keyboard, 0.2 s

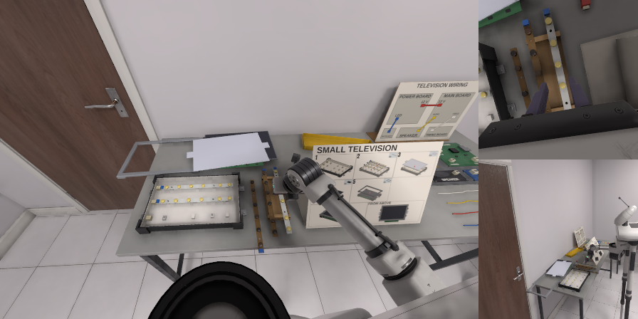R 163 552 370, -1 93 37, 100 0 3, 40. Base. Camera 625, 0 72 70, 100 0 0

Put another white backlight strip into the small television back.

> a1 f13 w5
